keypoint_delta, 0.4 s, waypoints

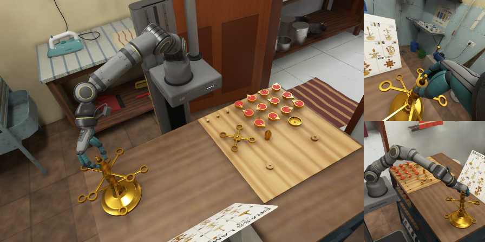R -331 598 441, 36 91 -22, -55 1 -84, 22, tips 13 22 104, 17 56 105, 3 56 105. Base. Camera 830, -9 71 70, 99 12 0

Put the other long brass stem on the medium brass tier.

R500500500502499504497499496t500497500i500503500m500503500 B500500500
